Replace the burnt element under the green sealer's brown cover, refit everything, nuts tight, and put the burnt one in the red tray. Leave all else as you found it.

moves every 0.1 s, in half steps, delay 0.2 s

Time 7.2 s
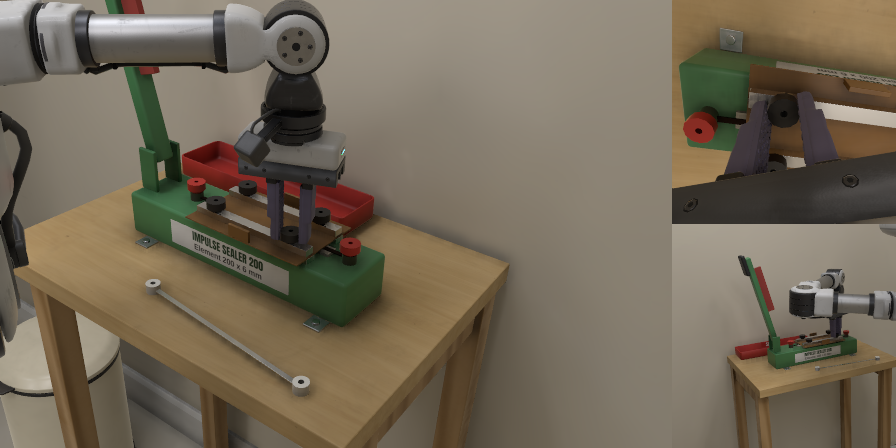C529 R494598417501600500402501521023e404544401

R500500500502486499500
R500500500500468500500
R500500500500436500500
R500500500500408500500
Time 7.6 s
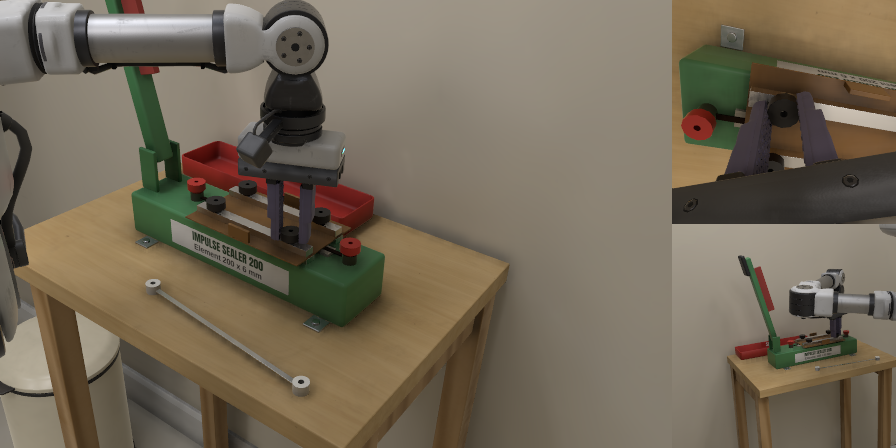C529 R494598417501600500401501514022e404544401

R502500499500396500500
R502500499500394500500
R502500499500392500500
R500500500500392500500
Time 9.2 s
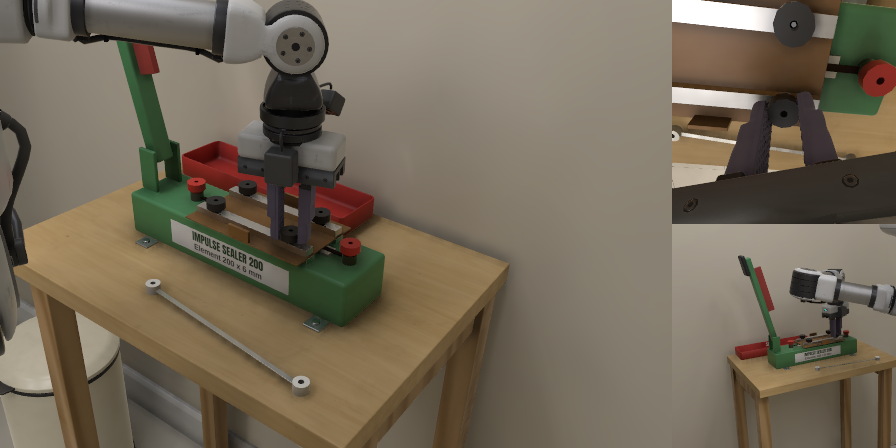C529 R494598417501600500596499473022e404530399

R501500502500392500500
R500500500500392500500
R500500500500392500500e504480495
R500500500500400500500
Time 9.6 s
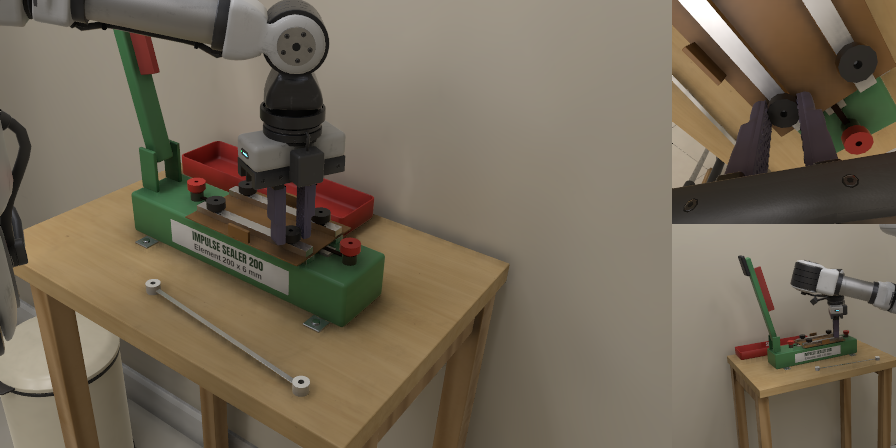C529 R494598417501600500586499551022e405525398

R500500500500438500500
R500500500500478500500
hold
hold
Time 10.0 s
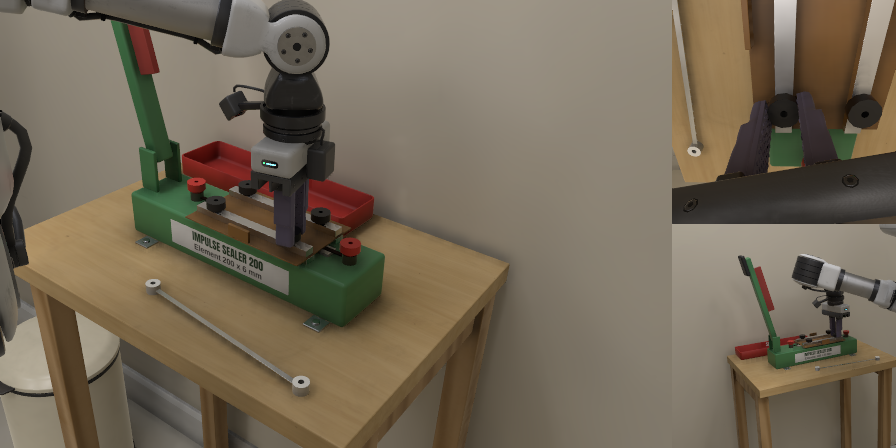C529 R494598417501600500534499594022e406521397

R500500500500500500510
R500500500500500500509
hold
hold
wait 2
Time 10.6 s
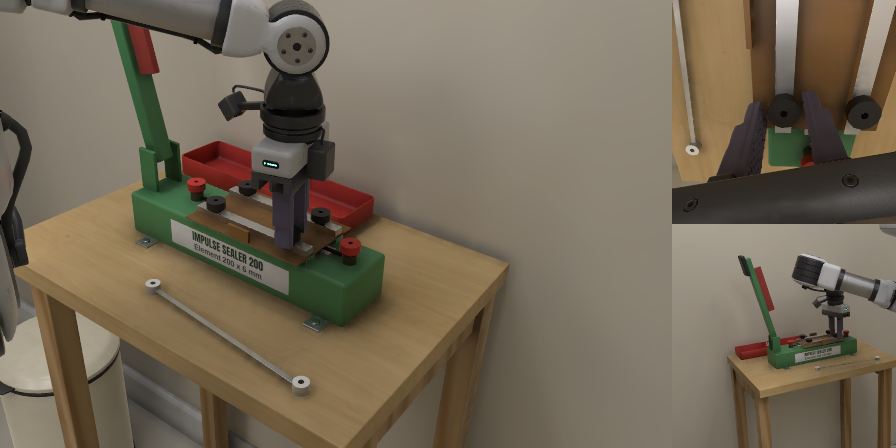C529 R494598417501600500534499594032e407521397

R500500500500508500500
R500500500500546500500
R500500500500588500500
R500500500500608500500
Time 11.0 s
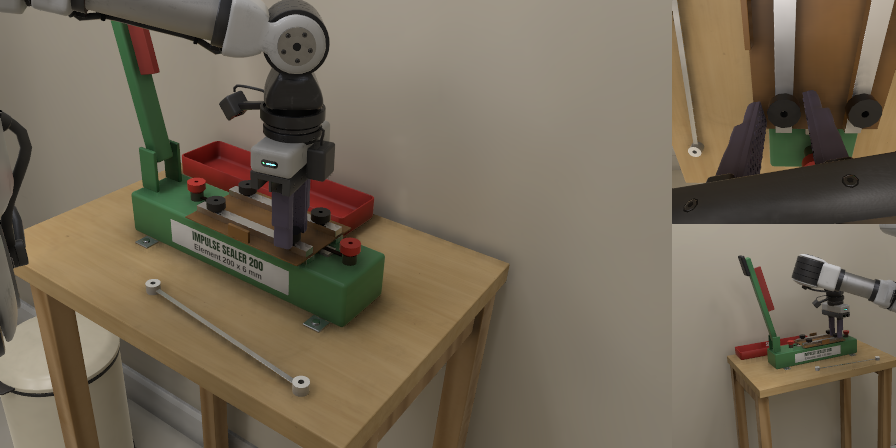C529 R494598417501600500540499592031e406521397

R501500502502610499500
R500500500500610500500
R500500500500610500500
R500500500500610500500e494528505
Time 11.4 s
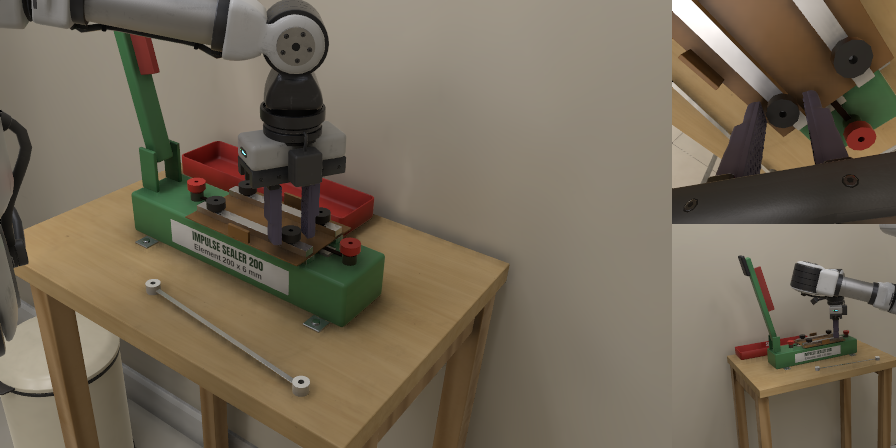C529 R494598417501600501589499545031e405526398

R498500501500610500500
R500500500500612500500
R500500500500612500500
R500500500500610500500
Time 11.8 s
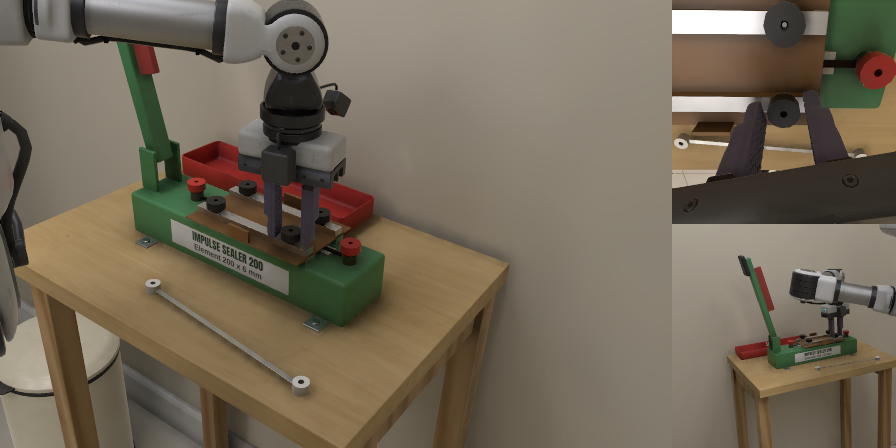C529 R494598417501600500593499464031e404531399

R500500500500610500500
R502500499500610500500
R500500500500610500500
R500500500500610500500
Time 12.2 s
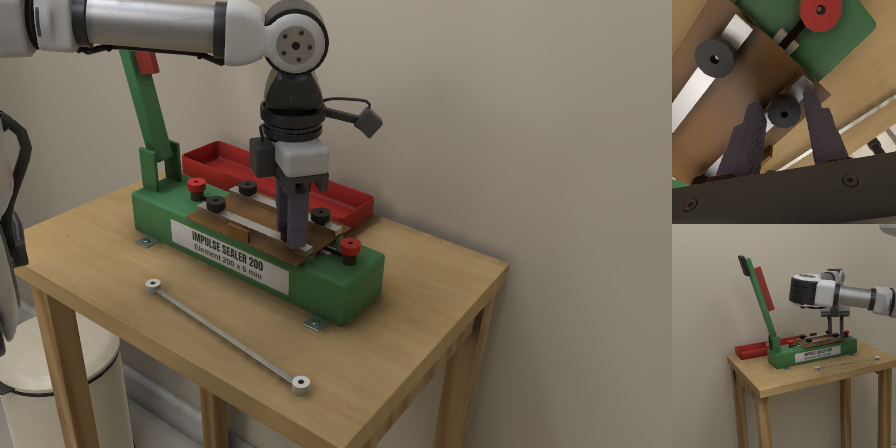C529 R494598417501600500526500403031e404535400

R500500500500610500500
R500500500500612500500e500520503
R500500500500612500500
R500502500500610500500
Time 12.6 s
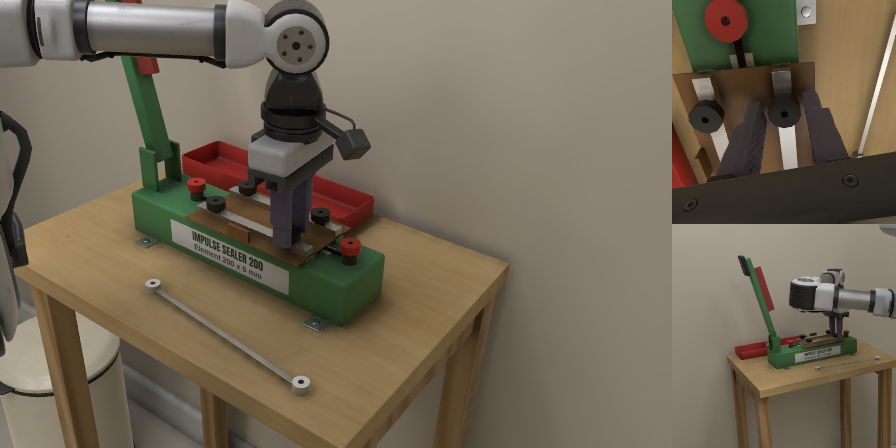C529 R494598417501600500446500416031e404538400

R500500500500610500500
R500500500500610500500
R500500500500610500500
R500500500500610500500
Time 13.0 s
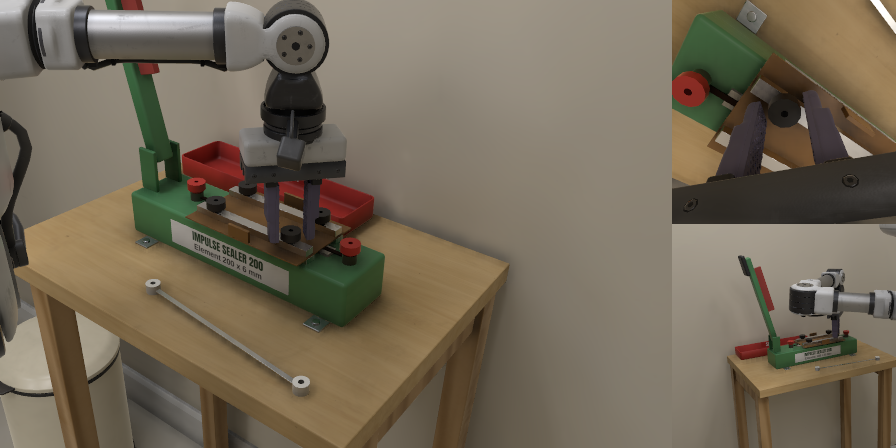C529 R494598417501600500404501473031e404542401

R500500500500610500500
R500500500500610500500e501514502
R500500500501604502500
R500500500501566502500
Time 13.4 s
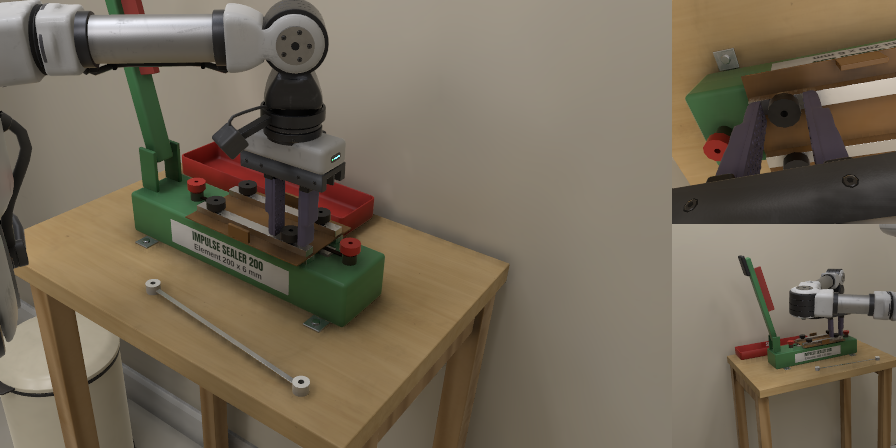C529 R494598417501600500421501562031e404544401

hold
hold
R500500500500500500469
hold
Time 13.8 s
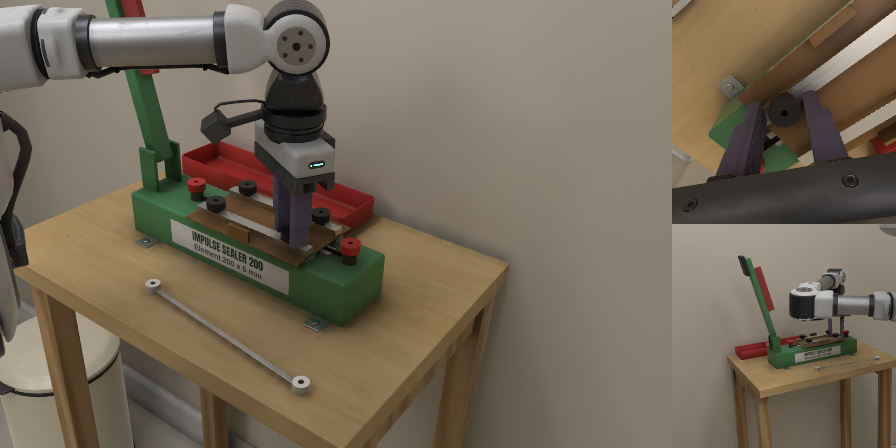C529 R494598417500600501451499587031e404546401

hold
hold
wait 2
R500500500500492500500
R500500500499452498500
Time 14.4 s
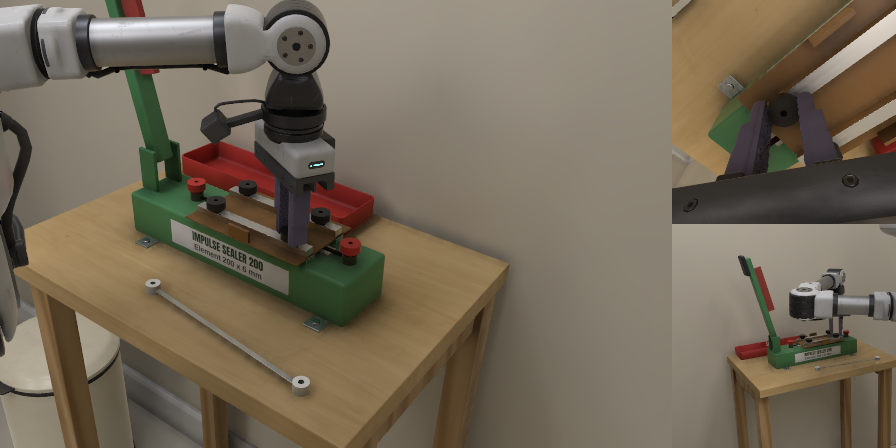C529 R494598417500600501452499587023e404546401

R500500500499412498500
R500500500500394500500
R502500499500390500500e500496500
R502500499500390500500
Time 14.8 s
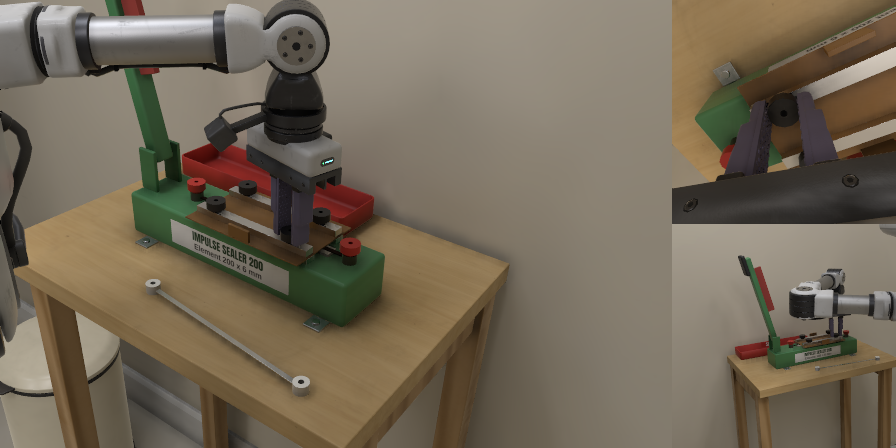C529 R494598417500600501425500566023e404544401

R502500499500390500500
R502500499502390499500
R502500499502390499500
R502500499499388498500
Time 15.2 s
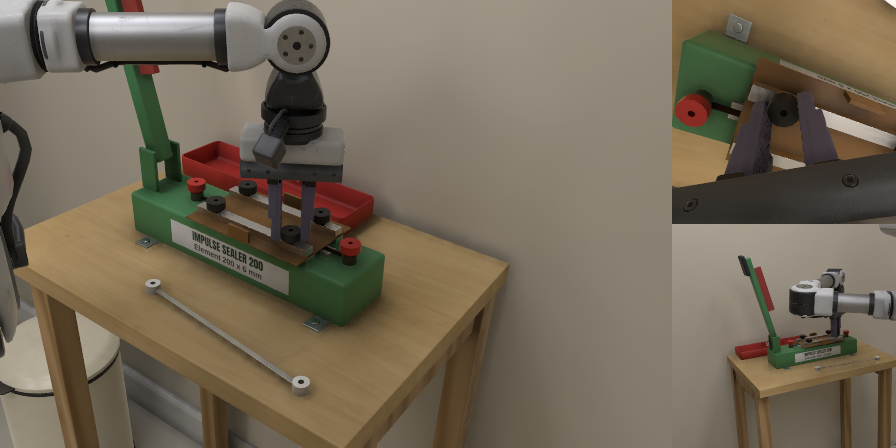C529 R494598417500600500401500489023e404543401

R502500499499388498500
R502500499502390499500
R502500499502390499500
R502500499502390499500e499492498
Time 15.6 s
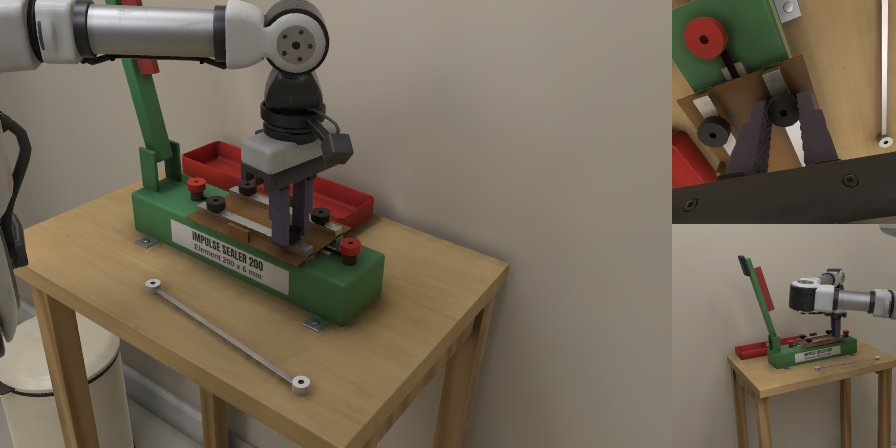C529 R494598417500600500434500425023e404539401

R503500500500390500500
R503500500500390500500
R503500500502388499500
R503500500502388499500
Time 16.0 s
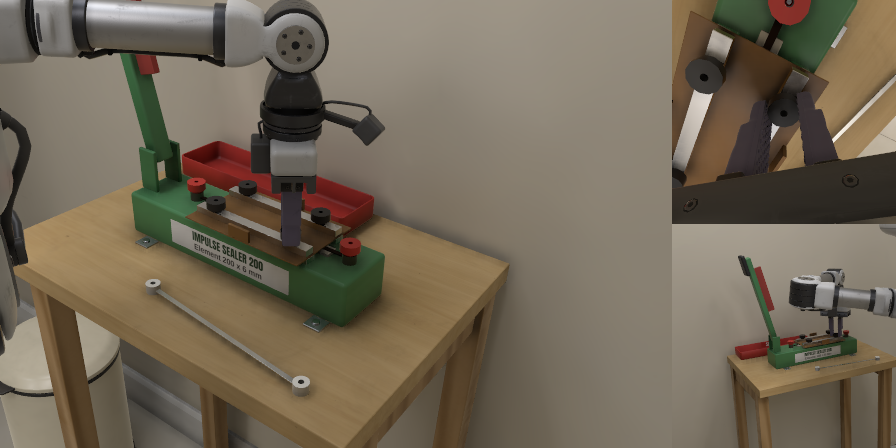C529 R494598417501600500521500402022e404537400

R501500502502390499500
R501500502502390499500
R501500502500390500500
R501500502500390500500
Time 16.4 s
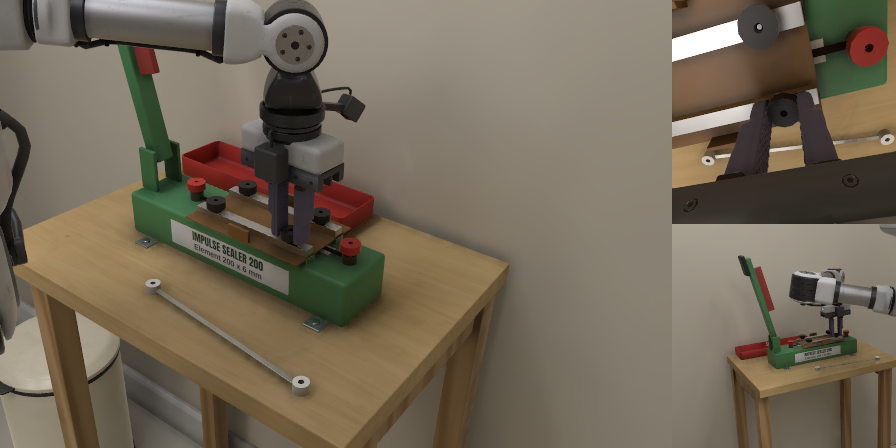C529 R494598417501600500581499441022e404532399

R501500502500388500500
R501500502500388500500
R501500502500390500500e506478495
R501500502500390500500
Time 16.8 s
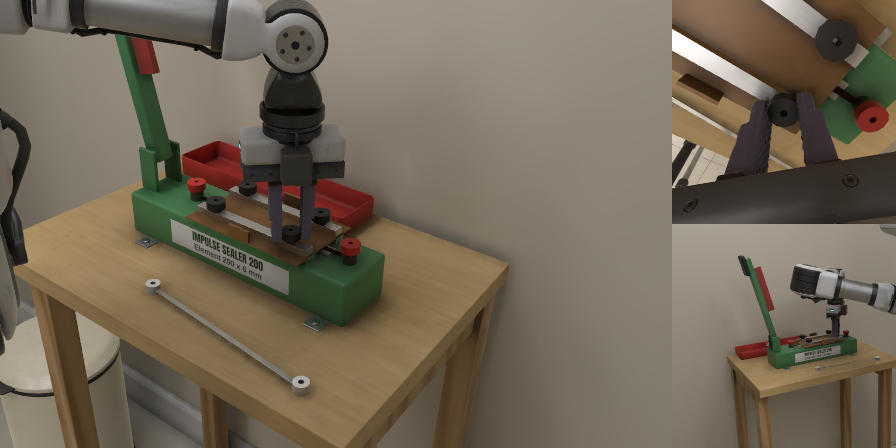C529 R494598417501600500598499520022e405527398

R500500500500396500500
R500500500500436500500
R500500500500478500500
hold
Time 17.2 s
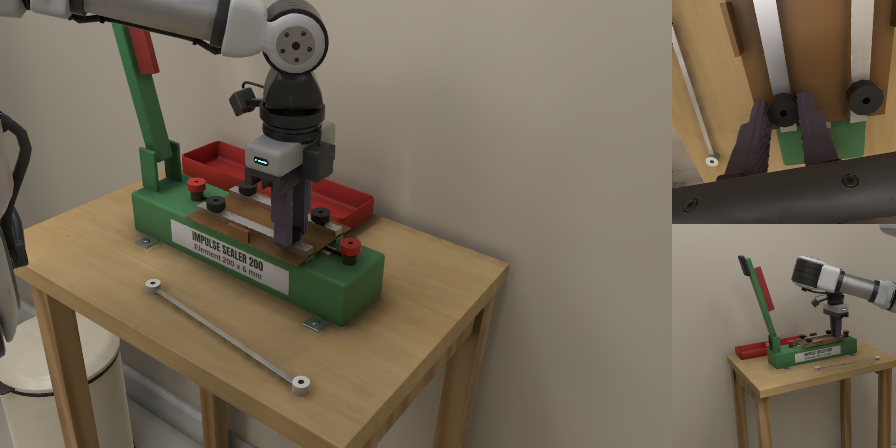C529 R494598417501600501551499586022e406521397

hold
R500500500500500500510
R500500500500500500509
hold
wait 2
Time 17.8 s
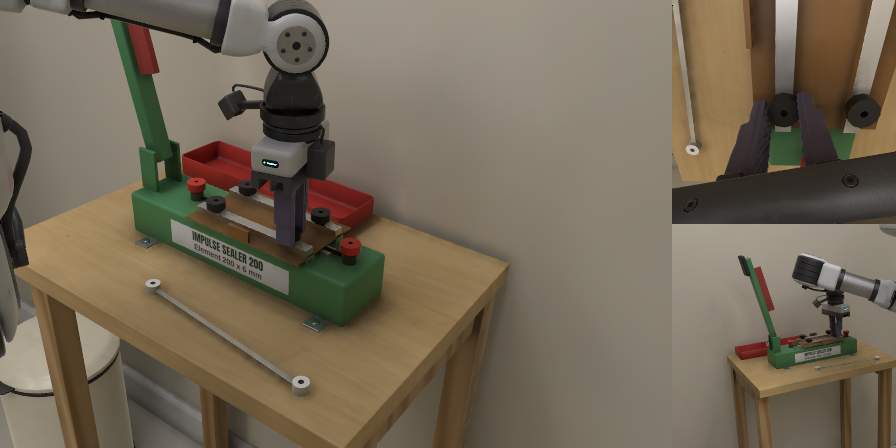C529 R494598417501600501534499594022e406520397

hold
R500500500500508500500
R500500500500546500500
R500500500500588500500
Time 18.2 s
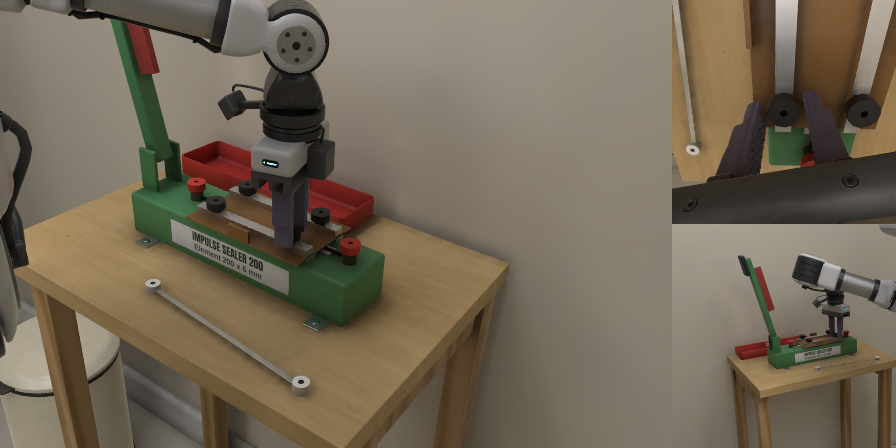C529 R494598417501600501535499594031e406520397

R500500500500606500500e493532508
R498500501501610502500
R500500500500610500500
R500502500500610500500
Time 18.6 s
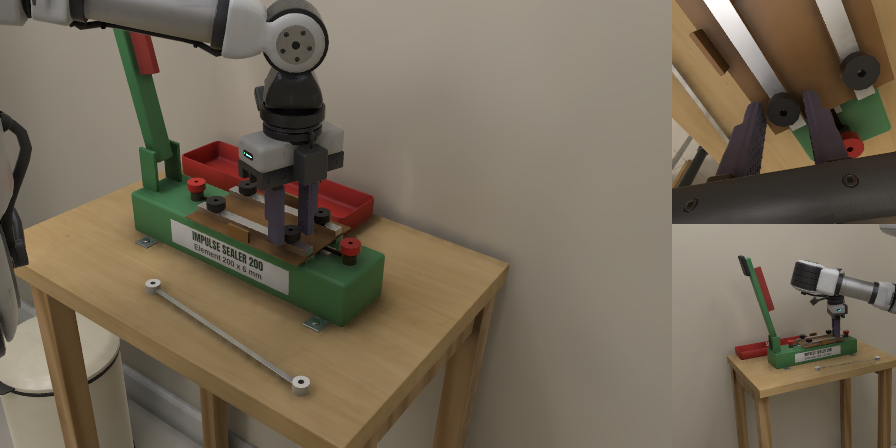C529 R494598417501600500578499563031e405525398

R500502500500610500500
R500500500500610500500
R500498500500610500500
R500500500500612500500
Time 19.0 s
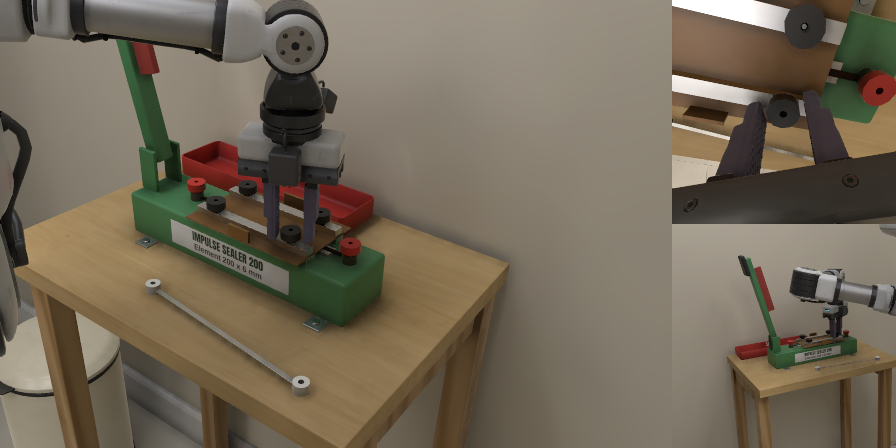C529 R494598417501600500597499474031e404530399

R500502500500612500500
R500500500500610500500e498526504
R500500500500610500500
R500500500500610500500
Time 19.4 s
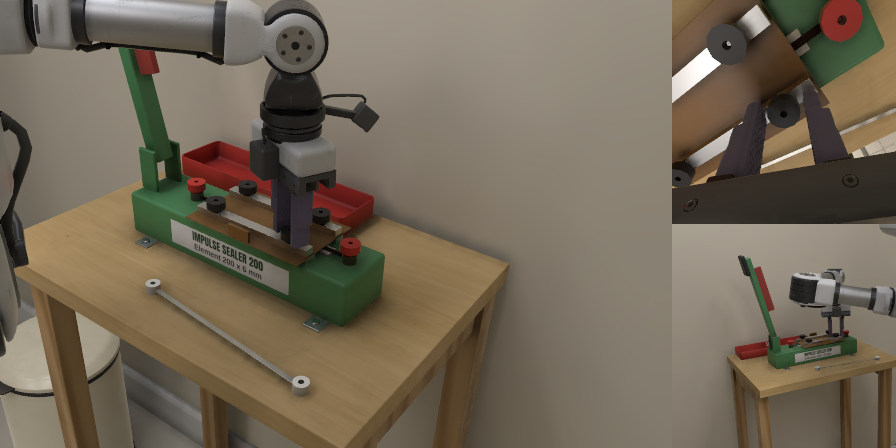C529 R494598417501600500545500411031e404534400

R500500500500610500500
R500500500500610500500
R500500500500610500500
R500500500500612500500
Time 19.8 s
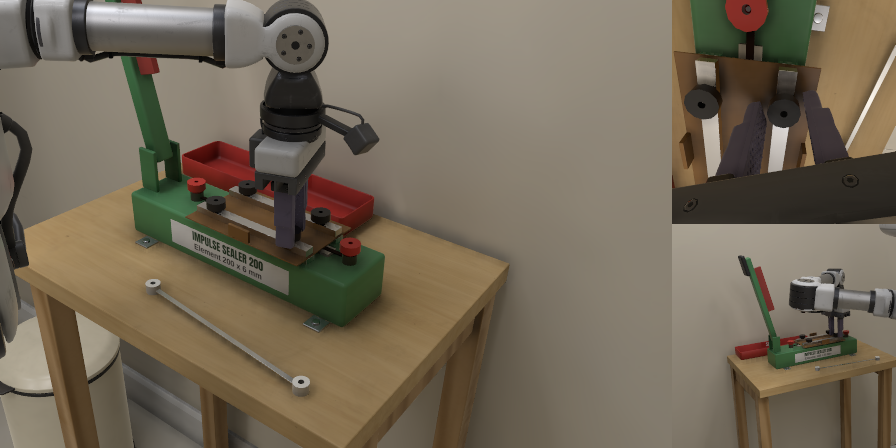C529 R494598417501600500465500406031e404539400

R500500500500612500500
R500500500500610500500
R500500500500610500500
R500500500500610500500
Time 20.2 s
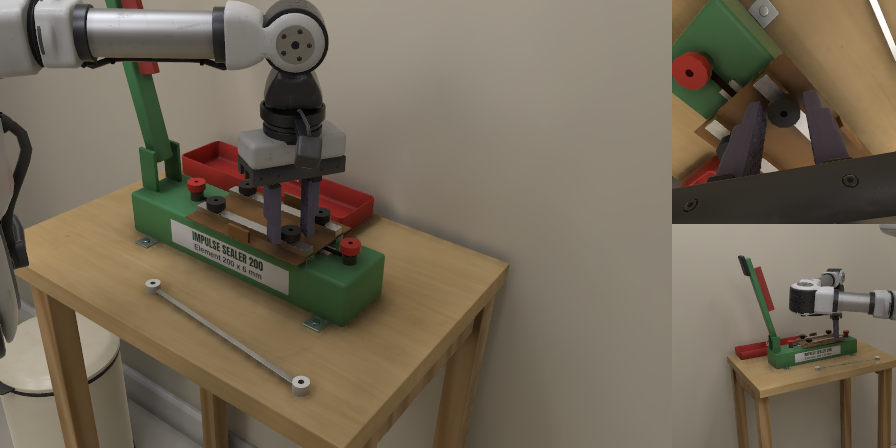C529 R494598417501600500407501464031e404541401

R500500500500610500500
R500500500500610500500
R501500502501610502500
R501500502501604502500e502518503
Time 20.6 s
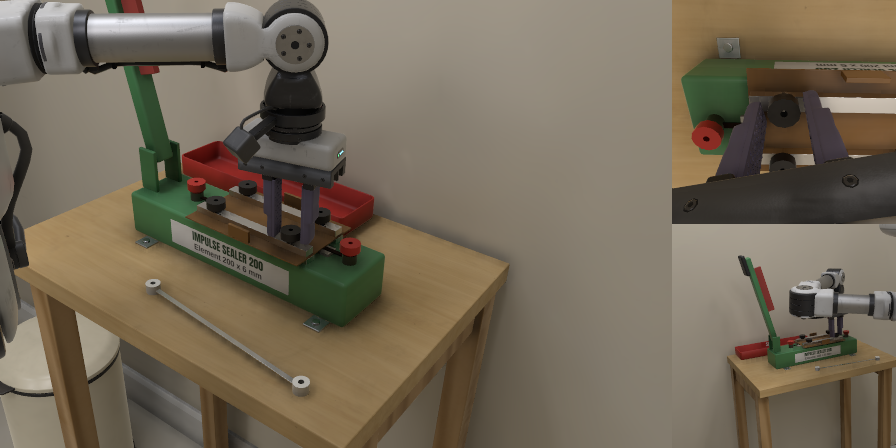C529 R494598417501600500410501544031e404544401

R500500500500566500500
hold
hold
R502500499500500500469
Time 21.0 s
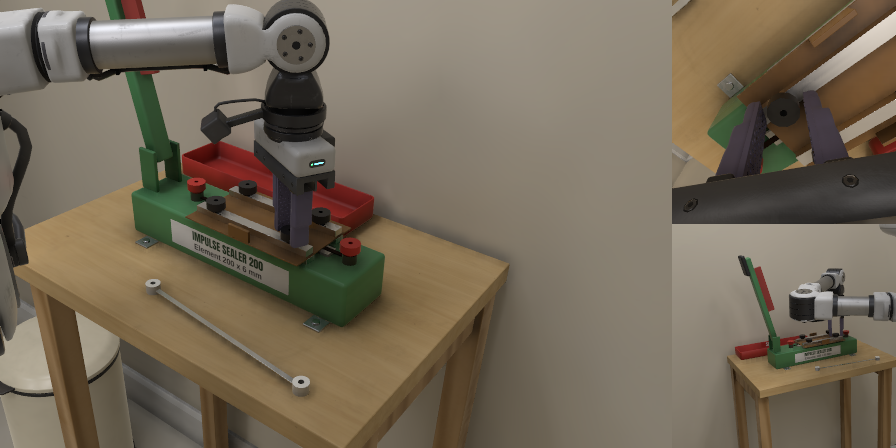C529 R494598417501600501450500587031e404547401

hold
hold
hold
hold
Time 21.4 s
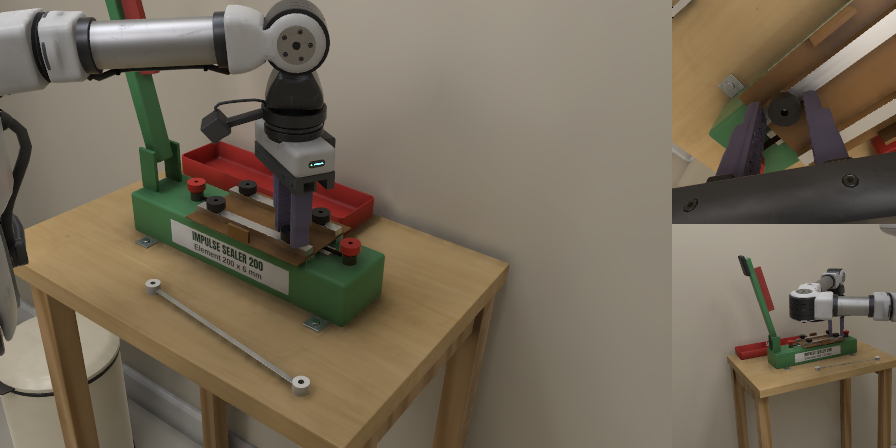C529 R494598417501600501452500588031e404547401

hold
R500500500500492500500
R500500500500454500500
R500500500500412500500
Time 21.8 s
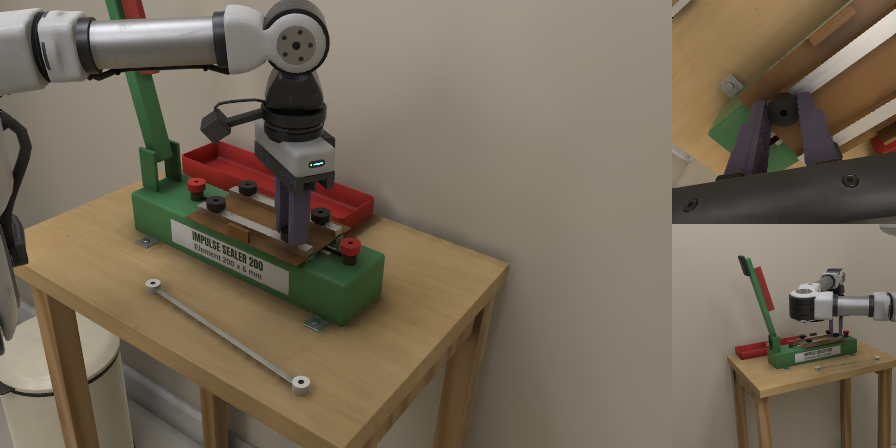C529 R494598417501600501451500587023e404547401

R500500500500392500500
R500500500500390500500
R502500499500390500500
R502500499500390500500
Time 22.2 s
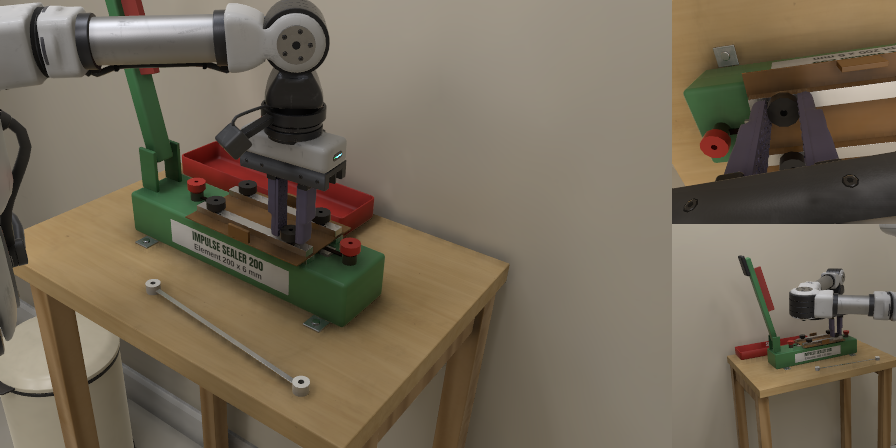C529 R494598417501600500408500540023e404545401

R502500499500390500500
R502500499500390500500
R502500499500388500500
R502500499499388498500
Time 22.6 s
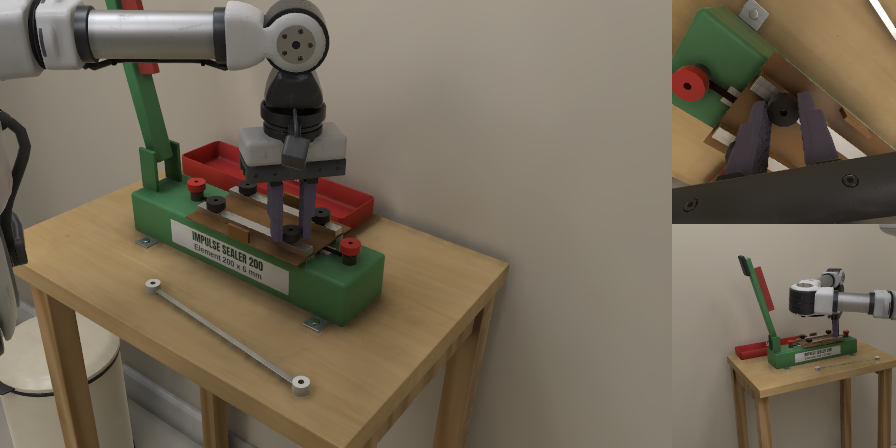C529 R494598417500600500409500459023e404542401

R502500499499390498500
R502500499500390500500
R503500500500390500500
R503500500500390500500e502488499
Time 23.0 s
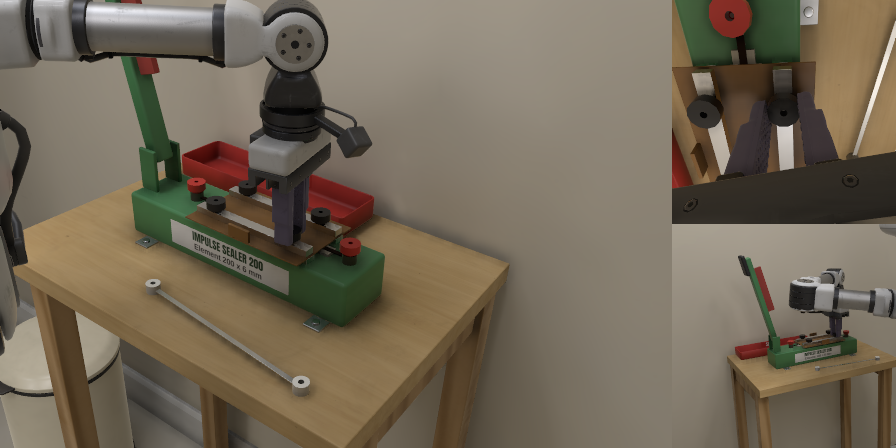C529 R493598417501600500469500405023e404539400

R503500500502390499500
R503500500502388499500
R503500500502388499500
R503500500500390500500
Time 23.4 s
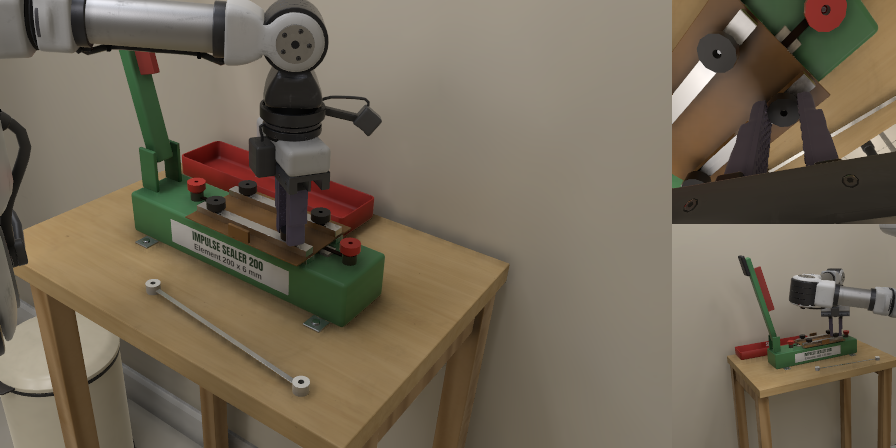C529 R494598417501600500550500413023e404535400

R501500502500390500500
R501500502500390500500e503484498
R501500502500390500500
R501500502500388500500
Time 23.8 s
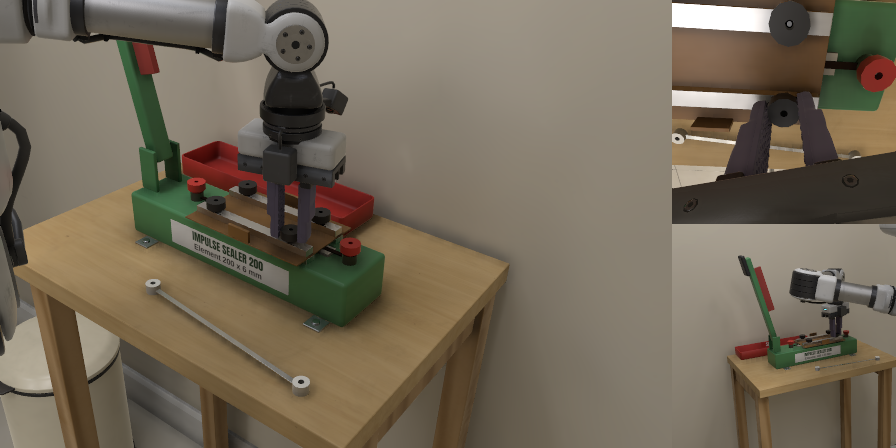C529 R494598417501600500598499479023e404531399

R501500502500388500500
R501500502500390500500
R500500500500390500500
R500500500500396500500
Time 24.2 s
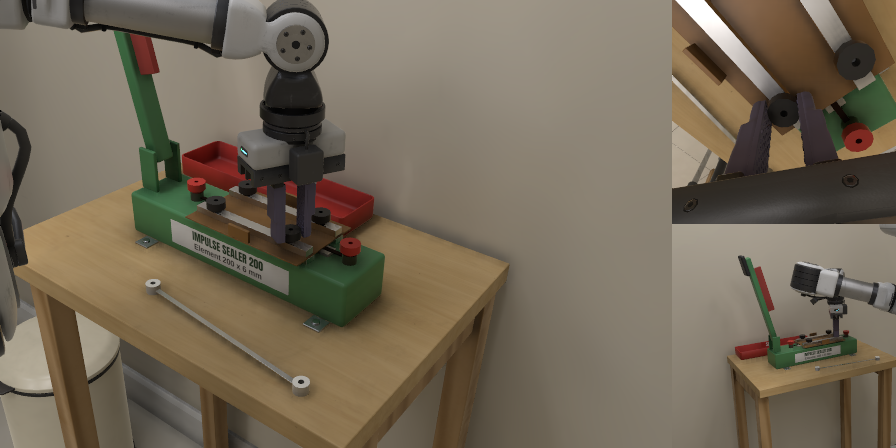C529 R494598417501600500581499558023e405526398

R500500500500436500500e503488498
R500500500500478500500
R500500500500496500500
hold
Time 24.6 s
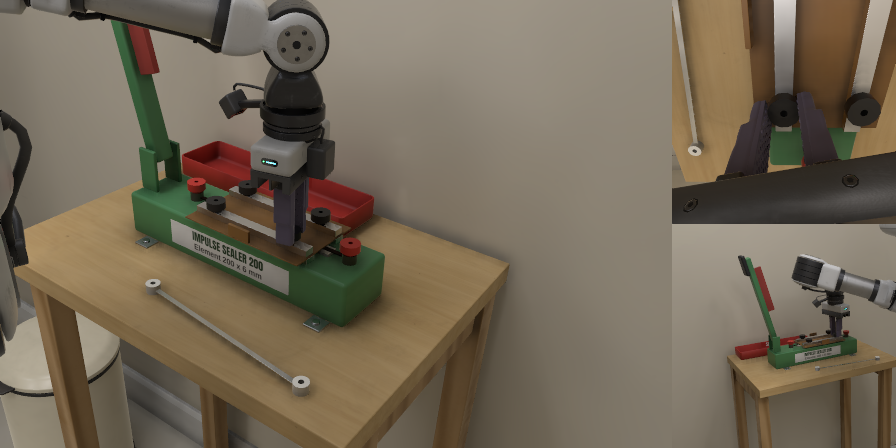C529 R494598417501600501536499593023e406521397

R500500500500500500510
R500500500500500500509
hold
hold
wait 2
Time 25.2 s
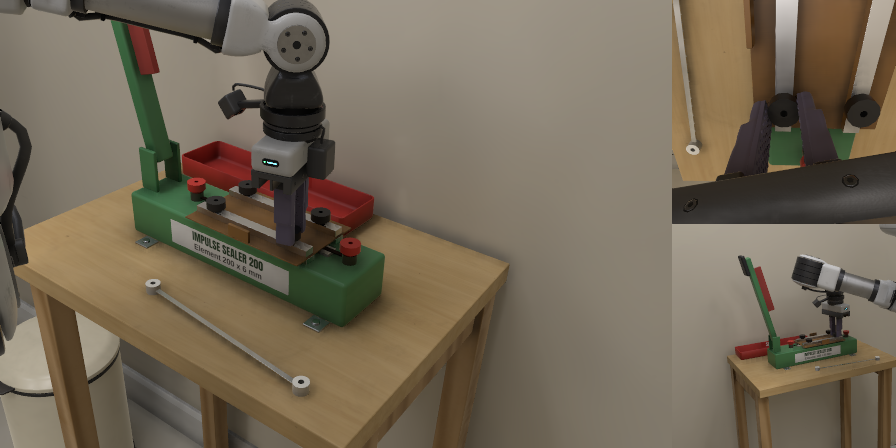C529 R494598417501600501534499594029e406521397

R500500500500508500500
R500500500500546500500
R500500500500588500500
R500500500500606500500
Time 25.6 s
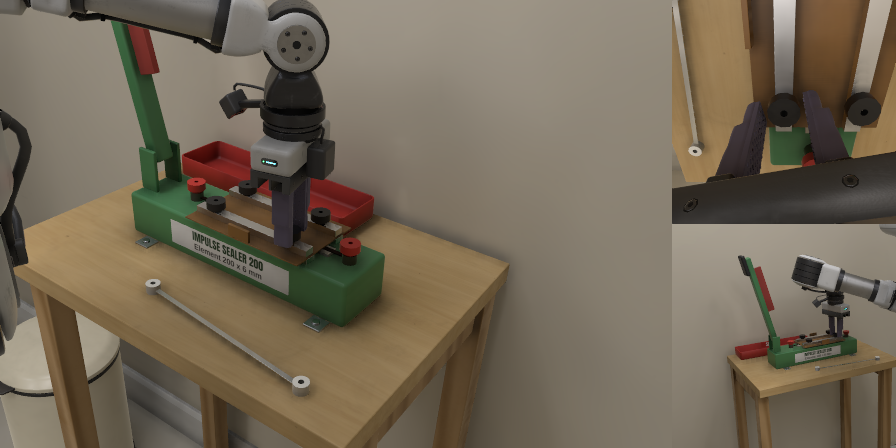C529 R494598417501600501540499592032e406521397

R501500502500610500500
R500500500500610500500
R500502500500610500500e494530505
R500502500500612500500
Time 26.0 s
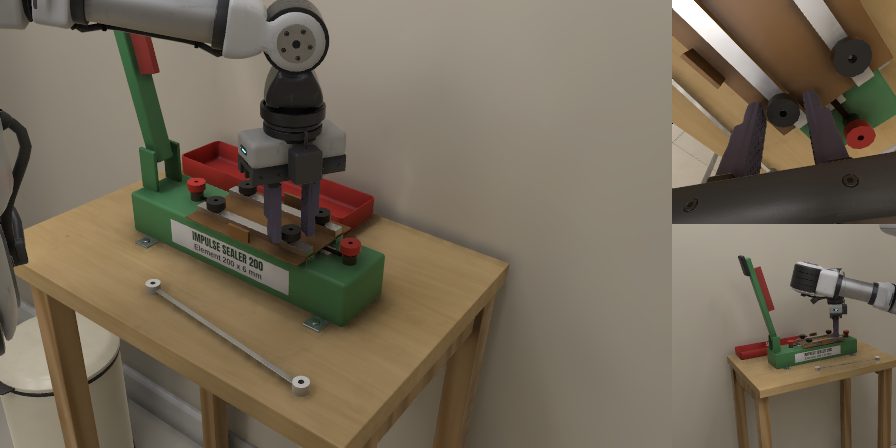C529 R494597417501600500593499536032e405526398

R500500500500612500500
R500498500500610500500
R500500500500610500500
R500500500500610500500
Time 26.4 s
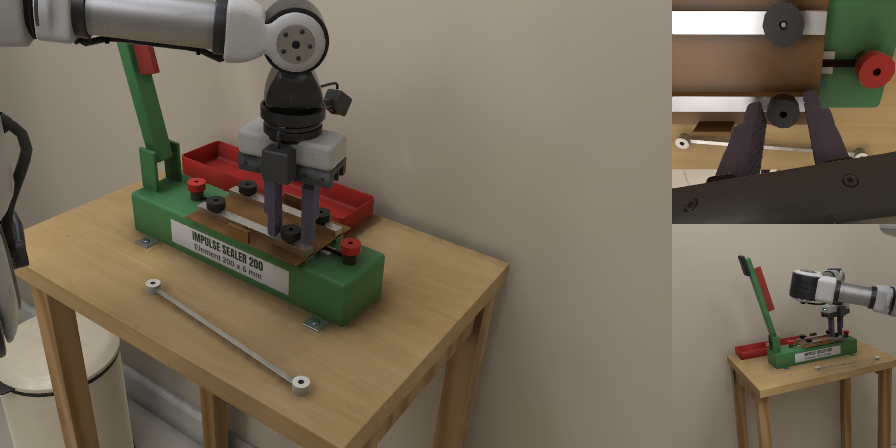C529 R494598417501600500589499454032e404532399

R500500500500610500500
R500500500500610500500
R500500500500610500500
R500500500500612500500
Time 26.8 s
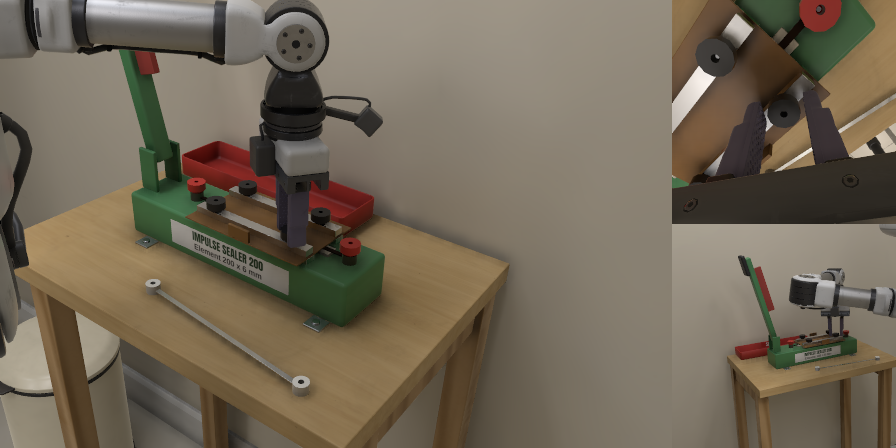C529 R494597417501600500526500404032e404536400

R500500500500612500500
R500500500500610500500e497522502
R500502500500610500500
R500502500500610500500
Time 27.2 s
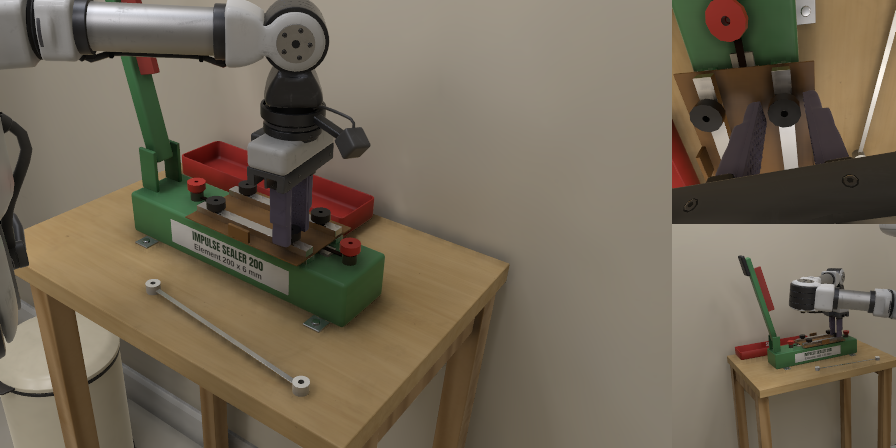C529 R494597417501600500446501416032e404539400

R502500499500610500500
R500500500500610500500
R500500500500610500500
R500500500501610502500
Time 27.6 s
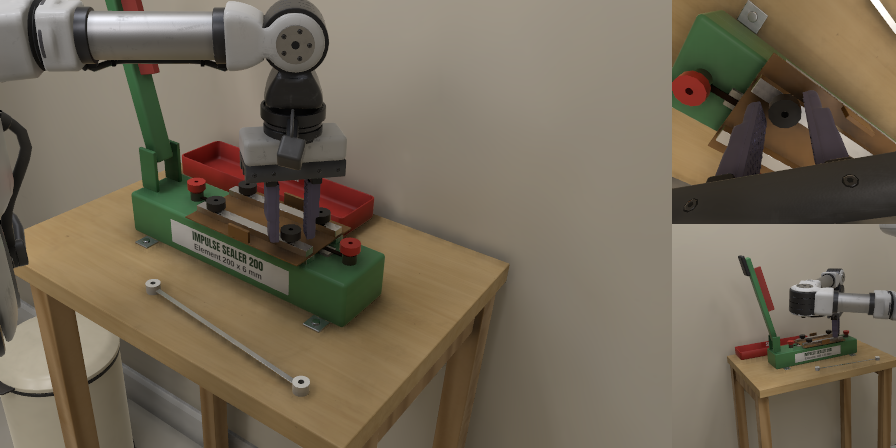C529 R494598417501600500401501483032e404543401

R500500500501612502500
R500500500500612500500
R500500500500602500500e504516502
R500500500500564500500
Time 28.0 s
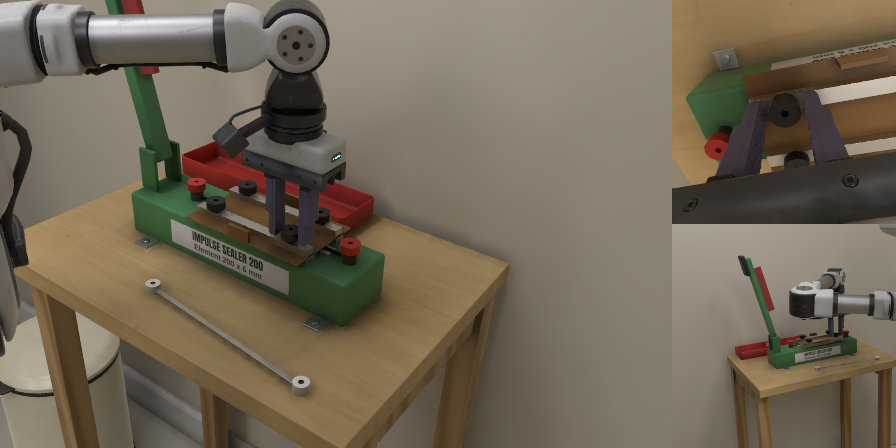C529 R494598417501600501422500562032e404544401

hold
hold
R500500500500500500469
hold
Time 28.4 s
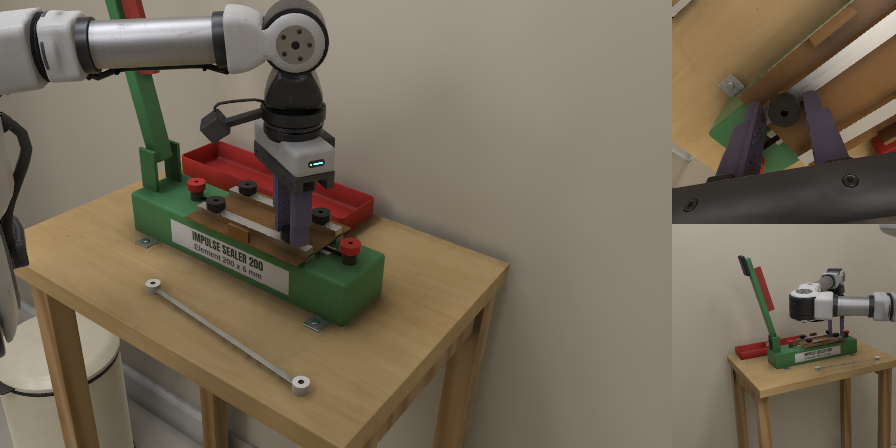C529 R494598417501600501452500587032e404547401

hold
hold
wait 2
R500500500500492500500
R500500500500456500500
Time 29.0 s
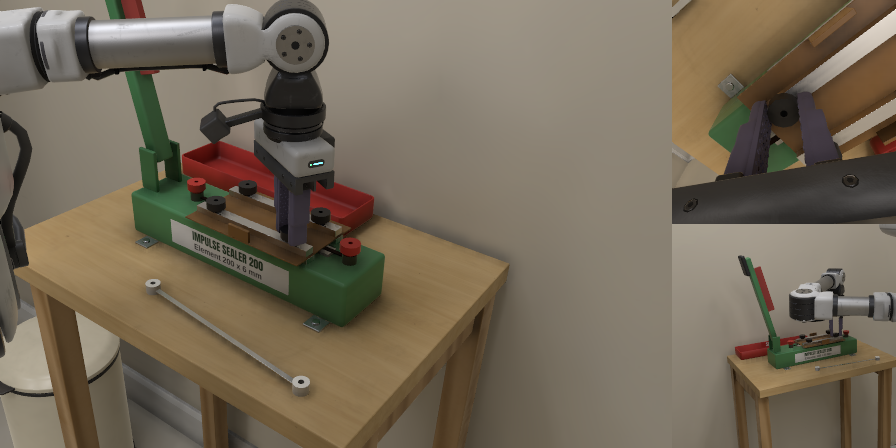C529 R494598417501600501451500587023e404547401

R500500500500416500500
R500500500500396500500
R500500500500392500500
R500500500500392500500
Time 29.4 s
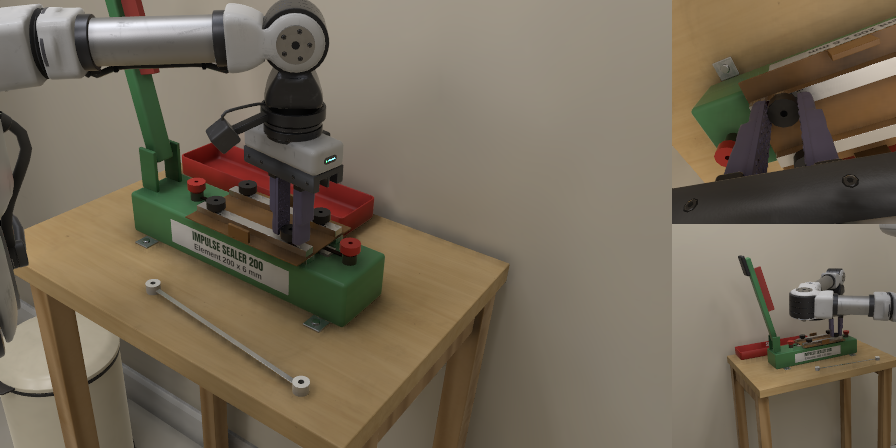C529 R494598417501600501419500559023e404546401

R502500499500394500500
R502500499500394500500
R502500499500394500500
R502500499499392498500e499494498
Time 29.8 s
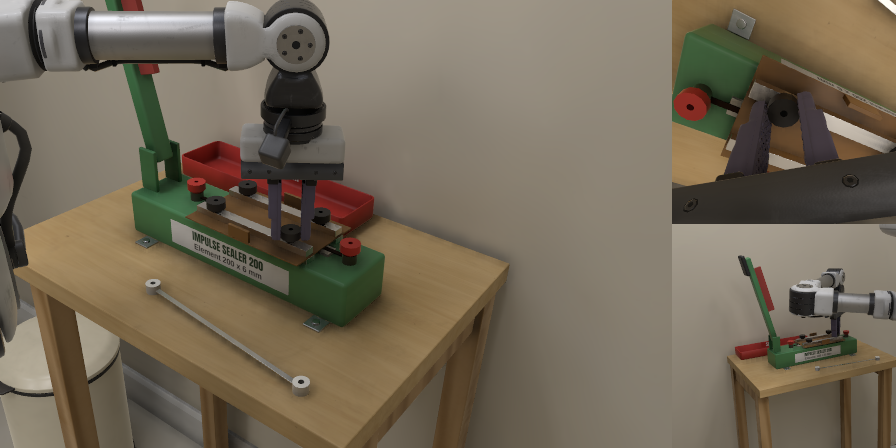C529 R494598417500600501402500483023e404543401

R502500499499392498500
R502498499500394500500
R502498499500394500500
R502498499500392500500
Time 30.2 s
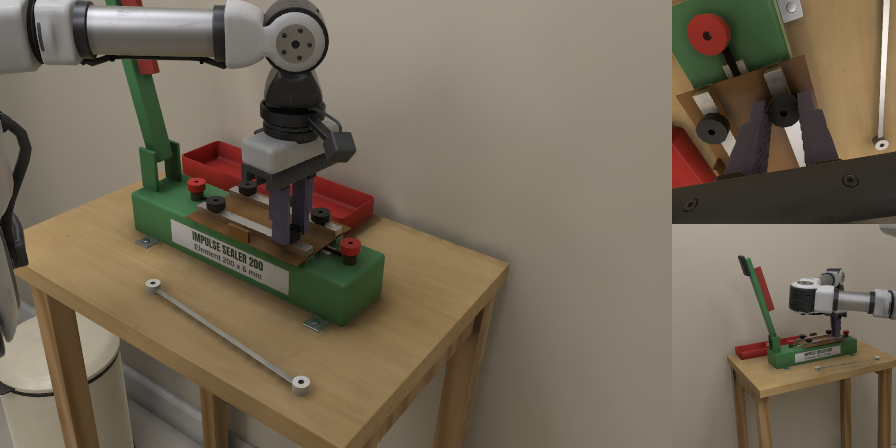C529 R494598417501600500437500423023e404540401

R503496500502392499500
R503496500502394499500e498486497
R503494500502394499500
R503494500502392499500
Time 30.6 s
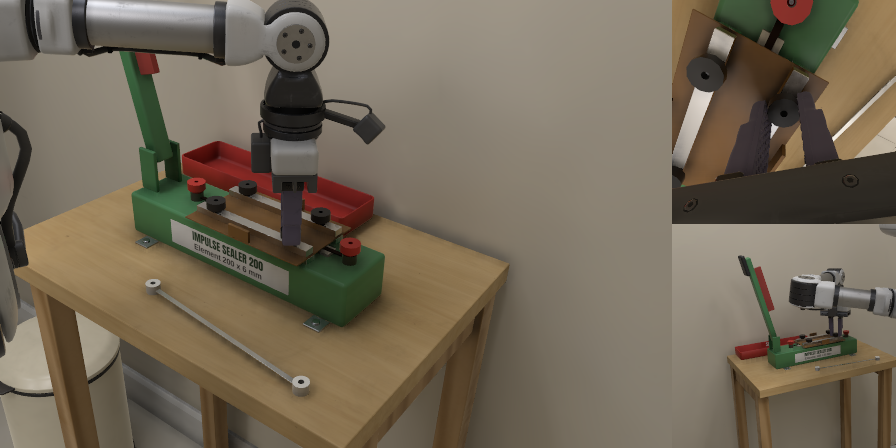C529 R494598417501600500522500402023e404536400

R503492500502400499500
R500494500500438500500
R500498500499478498500
hold
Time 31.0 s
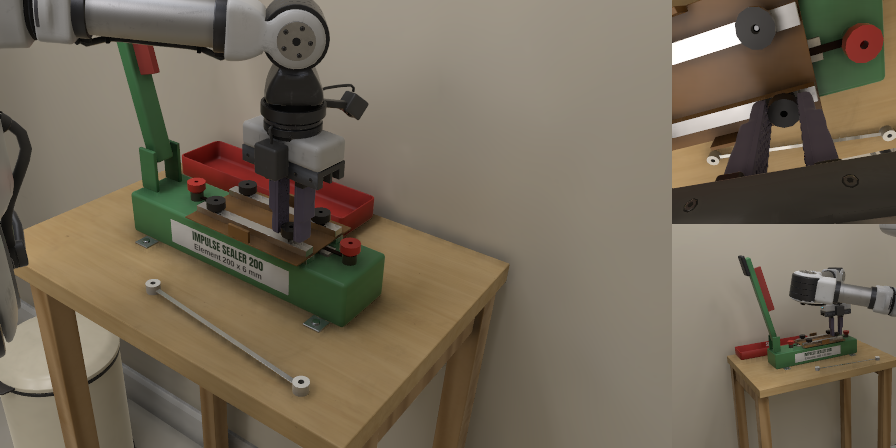C529 R494597417501600501582500443023e404532399

hold
R500496500
R500490500
R500486500500508500500
